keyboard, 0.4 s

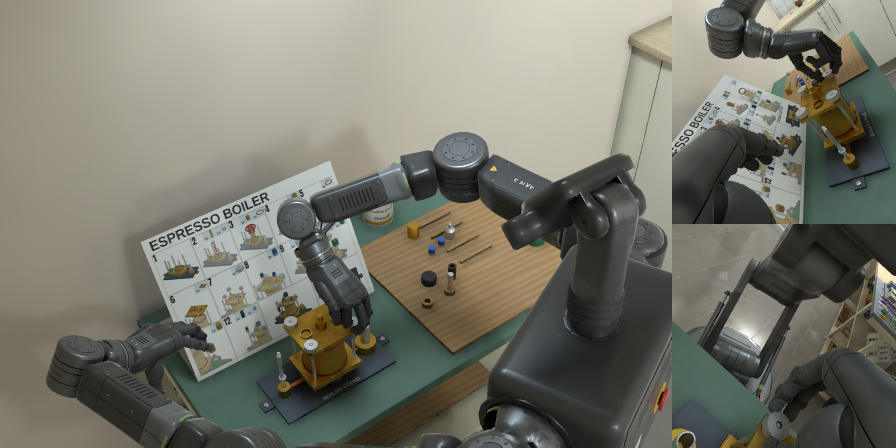R -36 1125 1004, 2 100 -3, 68 -4 -73, 19, tips 15 30 124, 24 64 126, 6 65 126, -10 40 66, -22 39 60. L -319 1072 856, 19 96 21, -61 28 -74, 96, tips 15 12 123, 21 -106 124, 4 -106 125, -13 -107 122, -28 -104 102. Base. Camera 1281, -4 66 75, 100 6 0

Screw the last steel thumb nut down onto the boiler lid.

R> w1 e32 x18 thumb 2 14 -5 index -2 -7 -2 middle -1 -6 -3 ring 0 0 -4 little 1 2 -5
